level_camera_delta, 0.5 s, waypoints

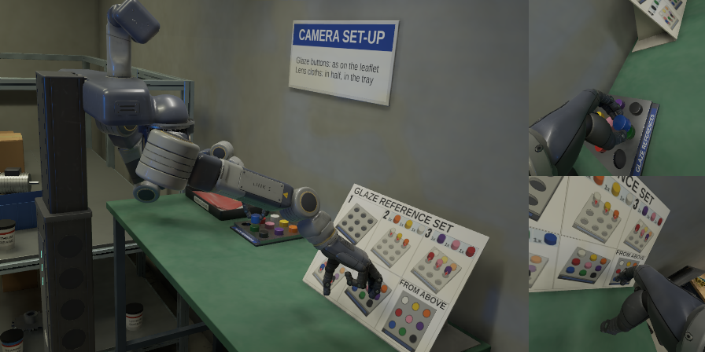R 220 520 1006, 7 100 4, 100 -7 -6, 83, tips 14 -2 124, 23 95 126, 6 95 126, -10 40 66, -22 39 59. L 6 553 1562, 8 100 -4, -97 9 20, 25, tips 15 -25 124, 24 -66 125, 6 -66 125, -10 -41 58, -22 -41 52. Base. Camera 627, 2 26 97, 100 -6 0

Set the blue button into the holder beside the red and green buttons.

R500500500500500500499t500500500i500499500m500500500r500500500l501500500 L469517555500503501485t501493498i499504499m500503499r500500500l500500500 B500500500
